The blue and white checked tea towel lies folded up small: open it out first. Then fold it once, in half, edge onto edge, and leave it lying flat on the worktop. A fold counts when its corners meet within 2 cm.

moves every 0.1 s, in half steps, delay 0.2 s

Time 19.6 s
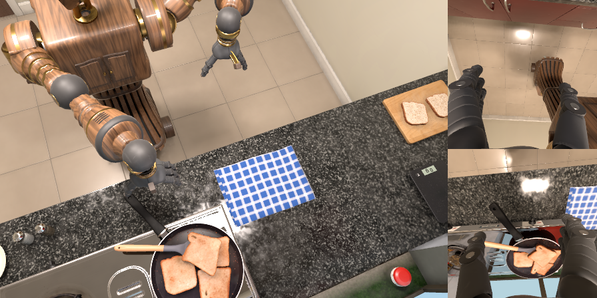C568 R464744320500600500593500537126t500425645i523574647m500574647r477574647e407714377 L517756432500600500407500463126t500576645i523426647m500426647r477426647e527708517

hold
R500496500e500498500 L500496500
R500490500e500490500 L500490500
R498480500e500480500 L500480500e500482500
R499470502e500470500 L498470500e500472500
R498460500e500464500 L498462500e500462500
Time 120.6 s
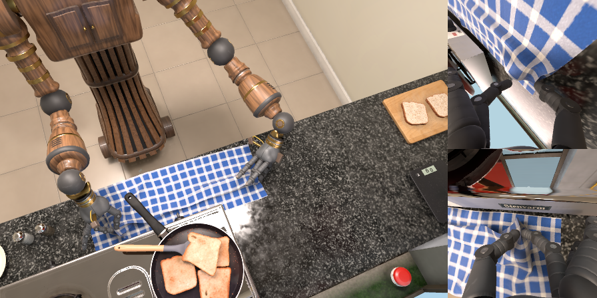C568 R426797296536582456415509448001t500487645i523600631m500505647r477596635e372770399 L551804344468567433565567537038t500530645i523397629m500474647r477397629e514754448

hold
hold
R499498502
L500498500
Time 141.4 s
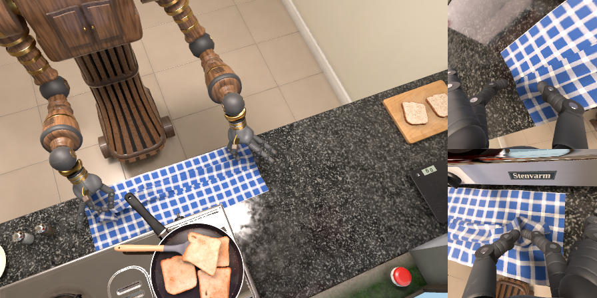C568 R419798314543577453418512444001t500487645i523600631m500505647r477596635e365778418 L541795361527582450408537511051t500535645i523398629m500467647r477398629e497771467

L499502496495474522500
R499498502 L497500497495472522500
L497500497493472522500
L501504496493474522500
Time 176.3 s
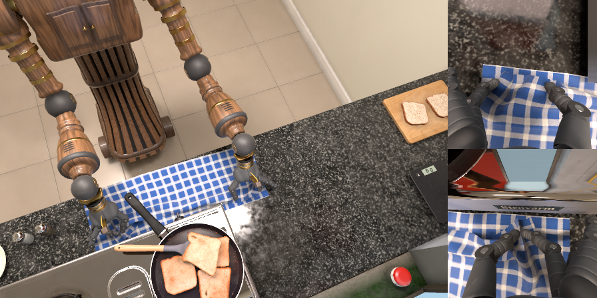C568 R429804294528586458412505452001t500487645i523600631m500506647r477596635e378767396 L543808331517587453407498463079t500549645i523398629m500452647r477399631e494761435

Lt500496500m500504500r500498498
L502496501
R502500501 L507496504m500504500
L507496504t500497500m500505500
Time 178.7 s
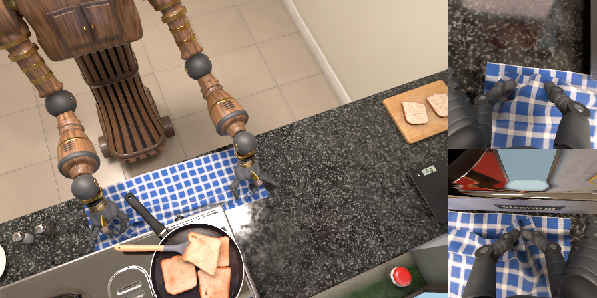C568 R430804295528586458412505452001t500487645i523600631m500506647r477596635e378767396 L544808333517587453407498463048t500548645i523398629m500483647r477400631e495762436

L502498501t500498500m500502499
L505498503t500490500i500502502m500511496r500499499
L507500504t500483499i500505504m500519491r500502502
L507500504t500480498i500506505m500524488r500506505
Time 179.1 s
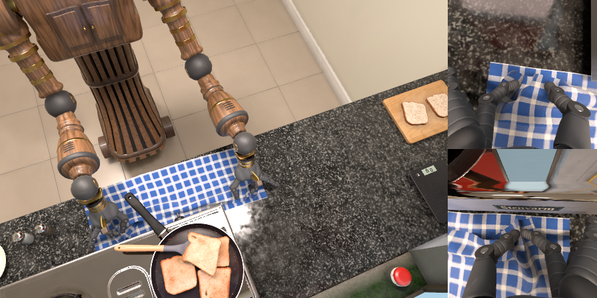C568 R429804295528586458412505452001t500487645i523600631m500506647r477596635e378767396 L545808333516587453407498463043t500548645i523398629m500488647r477400631e495761436

L505498503t500498500i500498499m500496503r500497497
L502498501t500496501
L499498502t500496501
R500498500 L499496502t500495500
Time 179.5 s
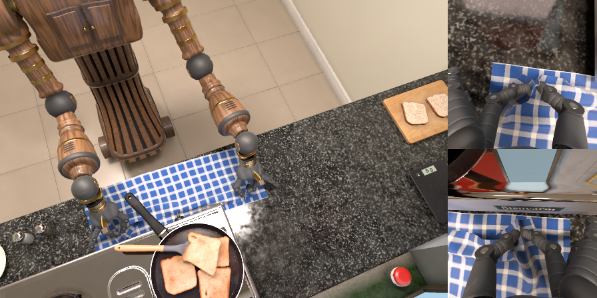C568 R429804294528586458412505452001t500487645i523600631m500506647r477596635e378767396 L546808333516587453407498463014t500534644i523400631m500502641r477402634e496761436

R502500500 L500498502t500495500m500497501
Lt500495500
Lt500495500
R500498500 Lt500495500
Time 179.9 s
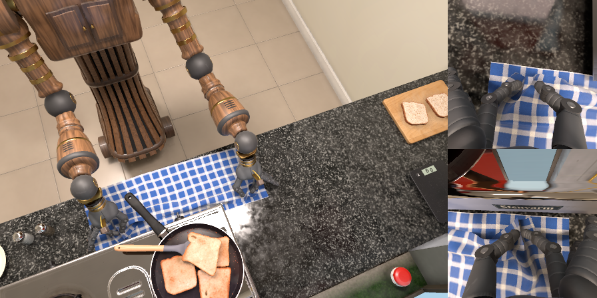C568 R429804295528586458412505452001t500487645i523600631m500506647r477596635e378767396 L546808333517587453407498463021t500530645i523398629m500491647r477401633e496761436

Lt500495500
Lt500495500
Lt500495500
R496500501 L497500497t500495500
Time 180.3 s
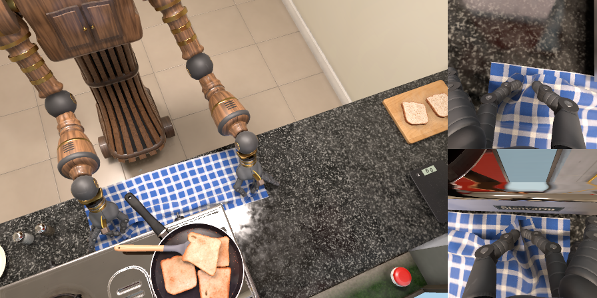C568 R429804294528586458412505452001t500487645i523600631m500506647r477596635e378767396 L546808333517587453407498463016t500525645i523398629m500491647r477401633e496761436

Lt500495500
R499498502 Lt500495500
L499496502t500495500
L500498500t500495500
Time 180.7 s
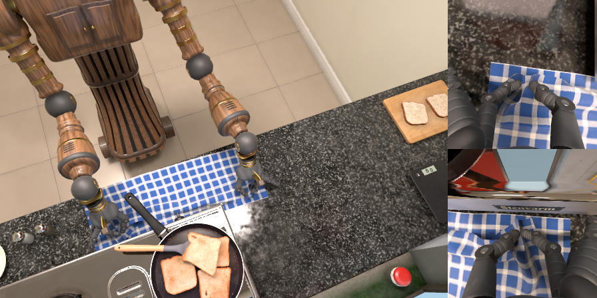C568 R429805295528586458412505452001t500487645i523600631m500506647r477596635e378767396 L546808333517587453407498463011t500520645i523398629m500491647r477401633e495761436

Lt500495500
L500500498t500499500m500503499
R498498500 Lt500494497i500503502m500512495r500498498
Lt500489495i500506505m500520491r500502501
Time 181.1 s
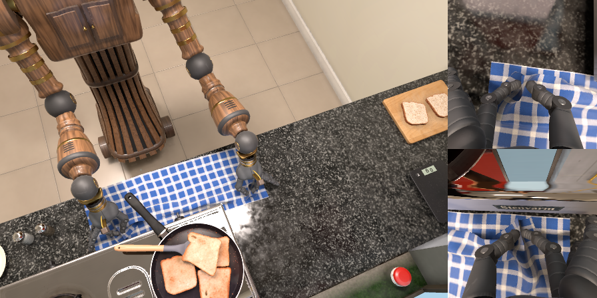C568 R429804294528586458412505452001t500487645i523600631m500506647r477596635e378767396 L546808333516587453407498463005t500514645i523398629m500491647r477401633e495761436

Lt500490496i500506505m500515493r500505504
R502500501 Lt500493497i500506505m500511495r500506504
Lt500494498i500506505m500510496r500504503
R500498502 L500498502t500496499i500507505m500506498r500503502
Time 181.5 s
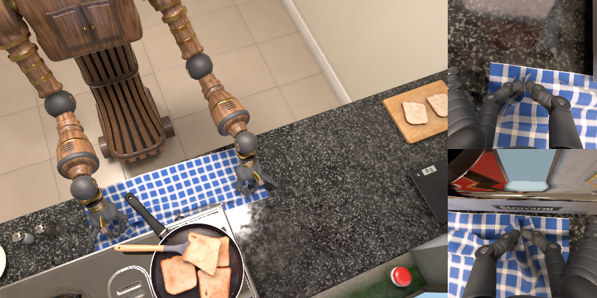C568 R429804294528586458412505452001t500487645i523600631m500506647r477596635e378767396 L546808333516587453407498463000t500513644i523402633m500495645r477405636e495761436

R499496502 L500496502i500507504r500501500
R499494502 L500492502
R499490502 L500488502t500497499i500504502m500503499r500497498
R497486503 L503482503t500498499r500493495
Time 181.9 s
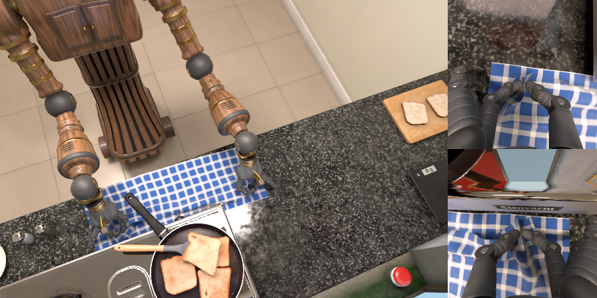C568 R429804295528586458412505452001t500487645i523600631m500506647r477596635e378767396 L546807333517587453407498463001t500513645i523411639m500495646r477412641e496761436

R495482505 L502474508i500498499m500502499r500491494
R494478508 L501466514t500499500i500495497m500501500r500492494
R492474510 L499460523i500493496r500493494
R494478508 L499466521i500493495r500494495
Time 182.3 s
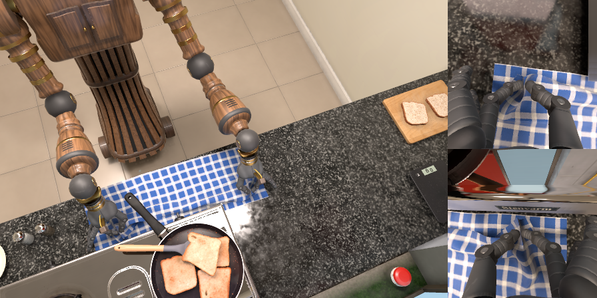C568 R428802295528586458412505452001t500487645i523600631m500506647r477596635e378767397 L546804334516587453407498463001t500514645i523413640m500495646r477410639e496761437

R499490504 L501484512i500494496m500501500r500494495
R502498500 Li500495496
Li500496497r500494495
Li500497498
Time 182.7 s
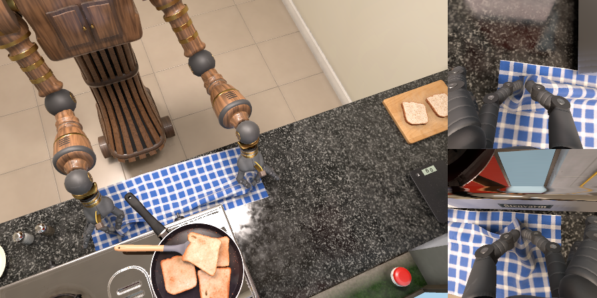C568 R427797297528586458412505452001t500487645i523600631m500506647r477596635e378767397 L546797338517587453407498463002t500514645i523404635m500494646r477405636e498762440

Li500498498
Lr500496497
R494498501 L498498499i500499499
L497498497
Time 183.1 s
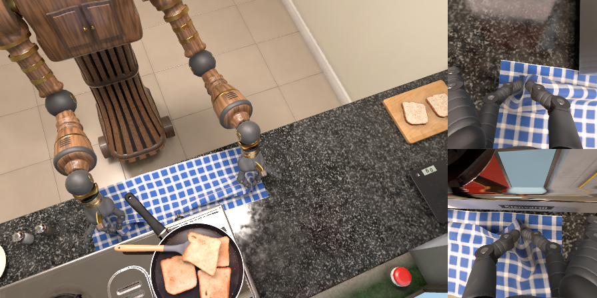C568 R427797296528586458412505452001t500487645i523600631m500506647r477596635e378767397 L546797338517587453407498463002t500514645i523401632m500494647r477402633e498762440

L498498499
hold
hold
hold
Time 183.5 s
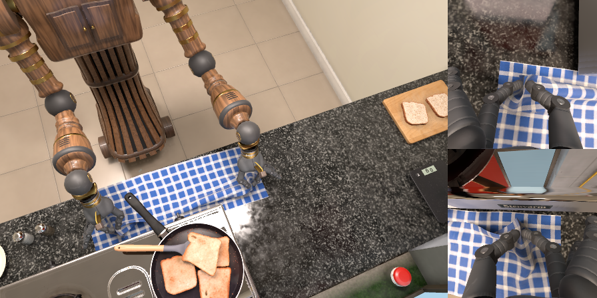C568 R427797296528586458412505452001t500487645i523600631m500506647r477596635e377768397 L546797337516587453407498463002t500514645i523400631m500494647r477399631e498762440

L499498502
L498500499
L499500496
R500500500
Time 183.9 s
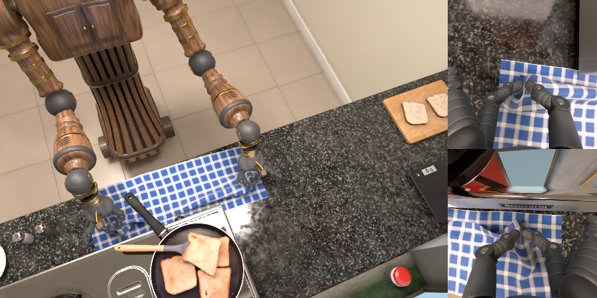C568 R427797297528586458412505452001t500487645i523600631m500506647r477596635e377768397 L546797338517587453407498463002t500514645i523400631m500494647r477399631e498762440

hold
hold
hold
R492494516497496497500 L486494528496496499500
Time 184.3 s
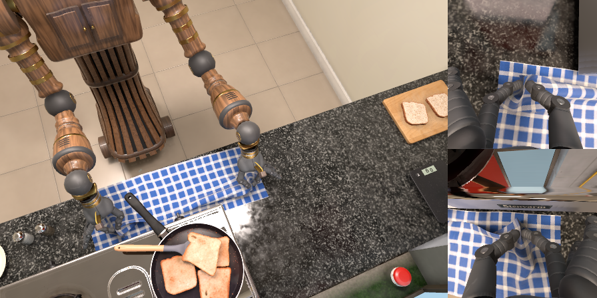C568 R427797296528586458412505452001t500487645i523600631m500506647r477596635e377768397 L546797337516587453407498463002t500514645i523400631m500494647r477399631e498762440

R485488532496494491500 L475488556493492496500
R481484540493494489500 L469484567491492496500
R475482547493494489500 L467482568489492497500
R469484565491492488500 L464484579486488493500
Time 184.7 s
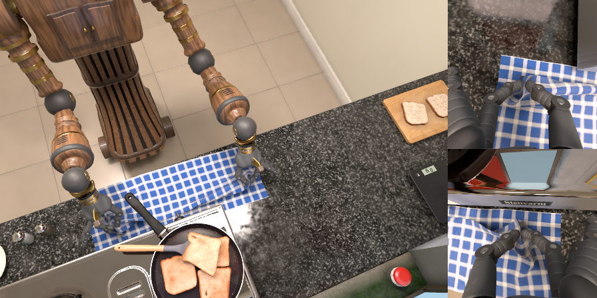C568 R425797299532585457414507450001t500487645i523600631m500506647r477596635e375770401 L544797342519585451408498461002t500514645i523400631m500494647r477399631e497766447

R467484582488492484500 L464484589485482491500
R465476593488492486500 L463476593485478489500
R462466596487492489500 L462466596485478489500
R462464596487494489500 L460462596485478489500
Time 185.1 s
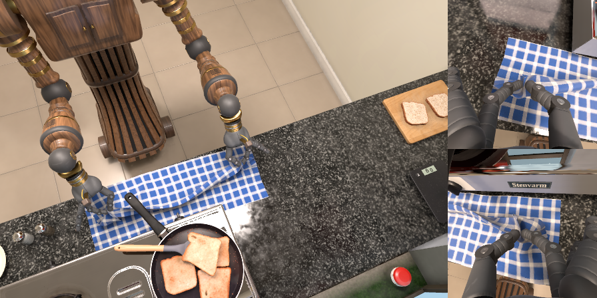C568 R418792316543577453418512444001t500487645i523600631m500506647r477596635e364778422 L535792362530578445413498450002t500514645i523400631m500494647r477399631e492774476

R461466594487494489500 L459464594487480489500
R463478592487496491500 L460476590489480490500
R467490582490496492500 L466488580490480492500
R477494551494498493500 L478496546494488493500
